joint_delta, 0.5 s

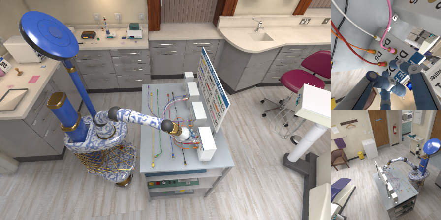R joints 43 40 30 60 2 43 -32, 734 -251 1036, 71 3 -70, 70 5 72, 27, tips 0 29 103, 15 9 146, -15 8 146. Torso joints 410. Base. Camera 496 -793 1968, 6 65 -75, 100 -7 2

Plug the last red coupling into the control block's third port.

R590426654653552514366501t500500500i500500500m500500500 B500500500
